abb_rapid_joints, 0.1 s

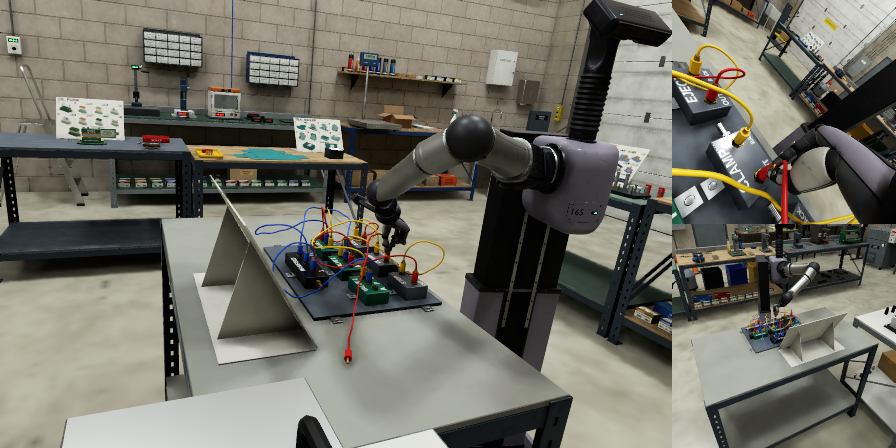R joints 115 43 -77 120 39 -50 114, -61 -412 89, -15 -8 -99, -50 87 1, 0, tips 13 31 104, 14 44 105, 5 37 61, -8 34 55. Torso joints 830. Base. Camera 1104 -745 503, -95 15 -29, 13 99 8
MoveAbsJ [114.9,42.9,-77.1,120.0,39.3,-49.9,114.0], vmax, fine, tool0;
g_MoveTo 0.0;
Set_thumb [12.9,31.1,104.1];
Set_index [13.8,44.3,104.6];
Set_middle [4.7,36.8,60.9];
Set_ring [-7.8,33.6,54.6];
Set_torso [830.1];
Set_base [0.0,0.0,0.0];

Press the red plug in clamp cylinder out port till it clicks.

MoveAbsJ [114.0,45.2,-74.0,118.0,39.8,-48.6,115.2], vmax, fine, tool0;
Set_thumb [13.5,40.4,101.1];
Set_index [15.4,36.4,101.6];
Set_middle [5.3,36.8,58.1];
Set_ring [-8.7,33.6,52.2];
Set_torso [828.8];
Set_base [-0.1,0.0,0.0];
